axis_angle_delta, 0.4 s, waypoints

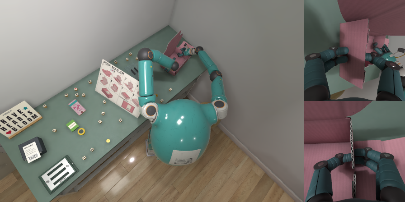R 768 -124 818, 44 54 -72, 77 -63 1, 0, tips 0 -9 128, 12 6 129, -12 5 131. L 560 6 918, 61 -9 -78, 64 -52 56, 25, tips 0 21 130, 12 -20 130, -12 -23 130. Base. Camera -311 359 2133, 40 -14 -91, -6 -99 12

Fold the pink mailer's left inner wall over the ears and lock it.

right position: -0.1 0.1 -1.4; rotation: 0.95 -0.20 0.26 0.7; thumb: 0.0 1.5 -1.1; index: 0.0 -1.4 -0.7; middle: 0.0 -1.4 -1.0
left position: -3.2 2.8 1.3; rotation: 0.53 -0.57 0.62 2.2; gripper: 2.0; thumb: 0.0 -0.3 -0.2; index: 0.0 0.2 -0.1; middle: 0.0 0.2 0.0
base: 0.0 0.0 0.0
